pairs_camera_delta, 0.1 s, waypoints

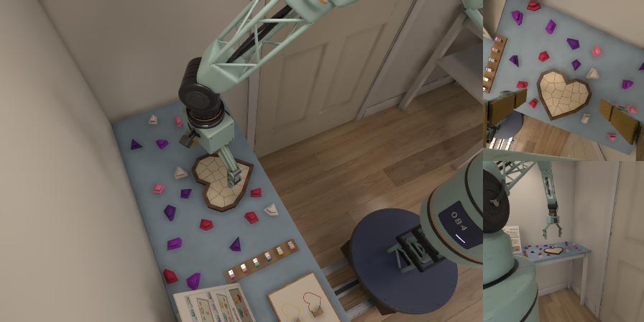R -86 7 968, -1 50 87, -65 -66 38, 176. Base. Camera 986, 1 -50 -87

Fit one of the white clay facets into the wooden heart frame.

position x=-8 y=+0 z=+3 rotation rx=+0.0 ry=-2.9 rz=-5.0 grip=-40 | base forward=+0 left=+0 turn_left=+0.0
